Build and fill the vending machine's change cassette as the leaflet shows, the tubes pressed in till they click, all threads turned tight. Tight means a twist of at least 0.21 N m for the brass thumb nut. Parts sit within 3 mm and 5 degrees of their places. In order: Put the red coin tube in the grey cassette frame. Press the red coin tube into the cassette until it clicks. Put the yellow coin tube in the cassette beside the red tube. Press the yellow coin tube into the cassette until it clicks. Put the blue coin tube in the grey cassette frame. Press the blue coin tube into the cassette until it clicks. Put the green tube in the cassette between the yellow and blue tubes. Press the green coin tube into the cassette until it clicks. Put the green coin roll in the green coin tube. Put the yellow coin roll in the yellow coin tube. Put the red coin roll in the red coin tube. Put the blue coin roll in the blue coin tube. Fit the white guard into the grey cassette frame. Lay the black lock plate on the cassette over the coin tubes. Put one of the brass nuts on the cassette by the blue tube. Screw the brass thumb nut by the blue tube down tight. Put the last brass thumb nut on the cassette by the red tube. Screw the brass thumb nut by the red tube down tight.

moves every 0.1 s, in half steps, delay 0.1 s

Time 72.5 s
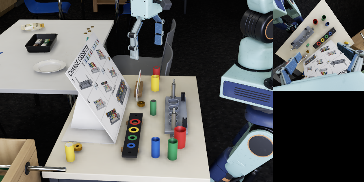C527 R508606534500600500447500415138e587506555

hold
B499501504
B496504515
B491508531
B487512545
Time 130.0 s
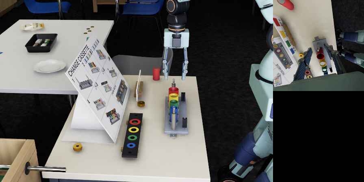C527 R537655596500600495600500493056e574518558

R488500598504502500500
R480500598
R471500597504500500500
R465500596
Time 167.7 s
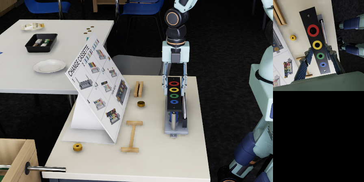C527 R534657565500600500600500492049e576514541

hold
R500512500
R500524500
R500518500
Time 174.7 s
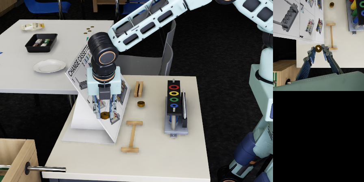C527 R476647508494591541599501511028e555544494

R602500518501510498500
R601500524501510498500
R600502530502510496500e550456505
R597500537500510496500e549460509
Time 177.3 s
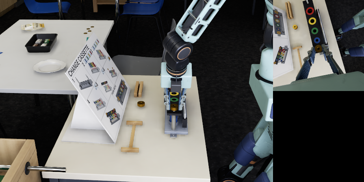C527 R531655534503591542600500493028e579520500

hold
hold
R500506500500502500512
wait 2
R500498500
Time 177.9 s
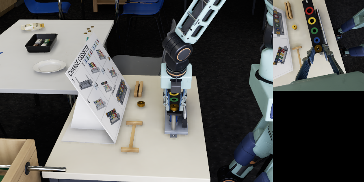C527 R531656534504591542600500492038e579521500

hold
R500500500493500501500
R499500502486500502500
R500498504479500502500
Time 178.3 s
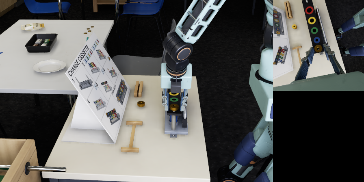C527 R531656534503591540600500492040e579520501

R500498504475500502500
R502500505471500502500
R502500505470500504500
R500498504470500504500
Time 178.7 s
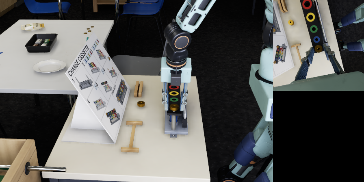C527 R531656535502597523600500492040e579515514

R500498504472498503500
R500498504479500502500
R501500503486500502500
R500500500491500500500
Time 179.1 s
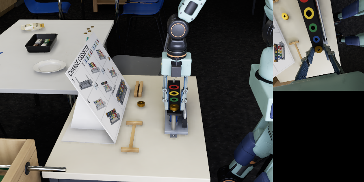C527 R531655536500600504600500492040e580512527

hold
hold
hold
R500500500500476500500
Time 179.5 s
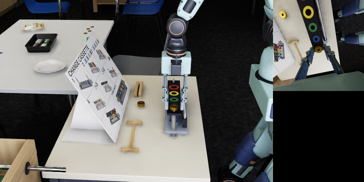C527 R531655536500600500600500492040e580512529

R500500500500450500500
R500500500500430500500
R500500500502418501500
R500500500502412501500e501498512
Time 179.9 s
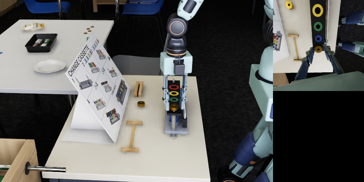C527 R531655536500600500597500524040e580512531

R500500500500410500500
R500500500500410500500
R500500500500412500500
R501500498500424500500
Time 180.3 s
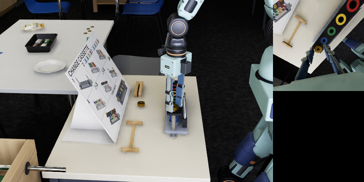C527 R531655536500600500561500579040e580512535

R500500500500440500500
R500500500500466500500
hold
hold
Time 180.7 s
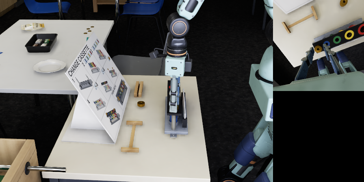C527 R531655536500600500521500598040e580512538

R500500500500502500479
hold
R500500500500500500500
hold
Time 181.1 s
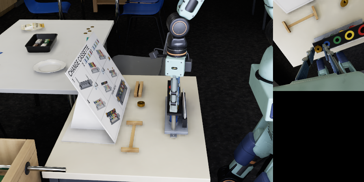C527 R531655536500600500521500598031e580512538

hold
hold
hold
R501502503e498502510
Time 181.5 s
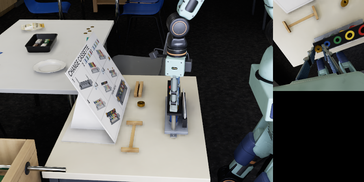C527 R531655536500600500520500598029e580512538

R501504503e496502514
hold
hold
R501504503500530500500
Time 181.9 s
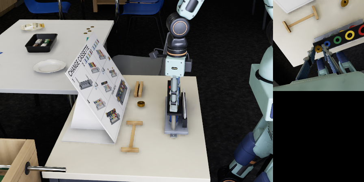C527 R531655536500600500520500598028e580512540

R501504503500560500500
R501504503500586500500
R501504503500604500500
R501504503498610499500
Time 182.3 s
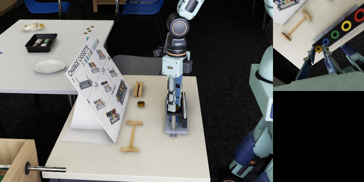C527 R531655536500600500556500583028e580512537

R501504503498612499500
R501504503500612500500
R501504503500612500500
R501504503500612500500e497504468
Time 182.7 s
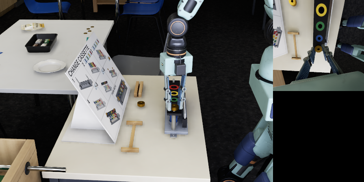C527 R531655536500600500599500515028e579512533

R501504503500612500500
R501504503500612500500
R501504503500614500500
R501504503501612498500
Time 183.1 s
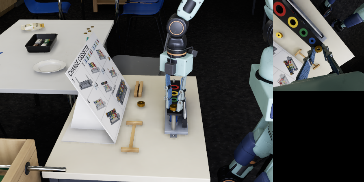C527 R531655536500600499578500437028e580512527

R501504503501612498500
R501504503500612500500
R501504503500612500500e497508463
R501504503498612499500
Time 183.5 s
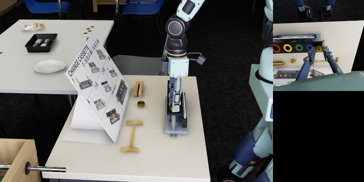C527 R531655536500600500505500400028e579513521

R501504503498612499500
R501502503500614500500
R501502503500614500500e496514456
R501502503500614500500
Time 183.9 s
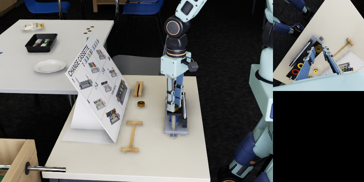C527 R531656536500600500430500429028e579515514

R501502503500610500500
R501502503500610500500
R501502503500612500500e495524447
R501502503500614500500
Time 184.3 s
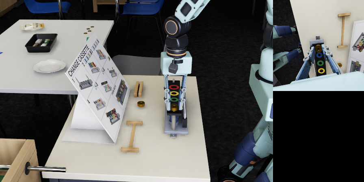C527 R531656536500600499400500493028e578518505

R501502503503610499500
R501502503501596498500
R501502503500574500500
R501502503500544500500
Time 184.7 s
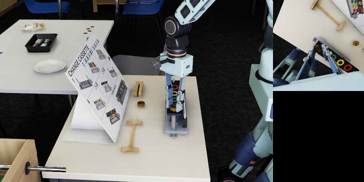C527 R531656536500600500427500568028e578524495

hold
hold
R501502503501500498510
R501502503501500498509
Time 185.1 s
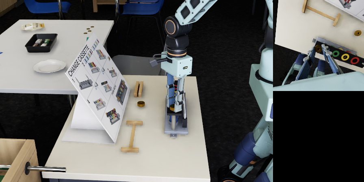C527 R531656536499600499447500585028e578525493

hold
hold
R501500498500496500500
R500500500500472500500
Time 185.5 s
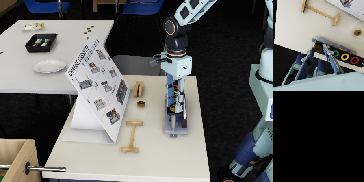C527 R531656536500600500447500585038e577525492

R500500500500442500500
R498500499500414500500
R500500500502398501500e505476542
R500500500502392501500
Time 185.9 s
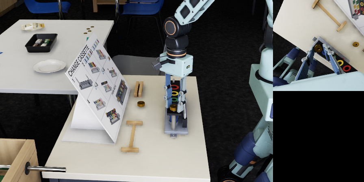C527 R531656536500600500418500557038e578522498

R500500500500388500500
R500500500500388500500
R500498500500390500500e502486538
R500498500500388500500
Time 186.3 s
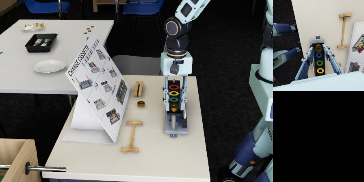C527 R531656536500600500402500479038e579517508

R498500499500390500500
R500500500501390498500
R500500500500390500500
R500500500500390500500
